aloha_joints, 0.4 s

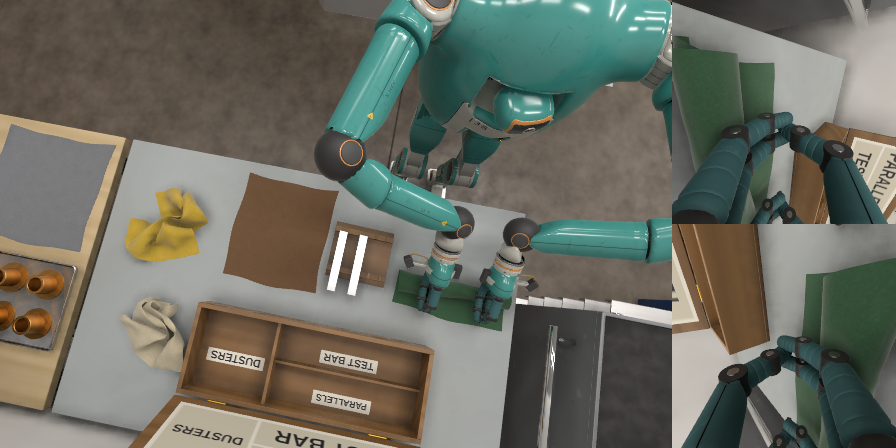R joints 96 42 -101 106 27 -70 -70, 579 -72 888, 78 0 -62, -62 0 -78, 0, tips 0 0 143, 12 1 144, -12 1 144. L joints 97 40 -102 106 -153 70 112, 577 64 888, 79 0 -62, 62 0 79, 0, tips 0 3 143, 12 1 144, -12 1 145. Torso joints 470. Base. Camera 577 -295 1804, -16 -3 -99, -20 98 0
[1.695, 0.703, -1.788, 1.853, -2.672, 1.227, 1.957, 0.00, 0.000, 0.003, 0.143, 0.012, 0.001, 0.144, -0.012, 0.001, 0.145, 1.670, 0.726, -1.758, 1.855, 0.468, -1.224, -1.214, 0.00, 0.000, 0.000, 0.143, 0.012, 0.001, 0.144, -0.012, 0.001, 0.144, 0.470, 0.000, 0.000, 0.000]

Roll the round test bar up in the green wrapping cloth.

[1.707, 0.724, -1.780, 1.873, -2.648, 1.215, 1.939, 0.00, 0.000, -0.018, 0.130, 0.012, 0.013, 0.136, -0.012, 0.017, 0.135, 1.684, 0.742, -1.750, 1.875, 0.498, -1.223, -1.224, 0.00, 0.000, 0.020, 0.130, 0.012, -0.014, 0.136, -0.012, -0.013, 0.136, 0.469, 0.000, 0.000, 0.000]
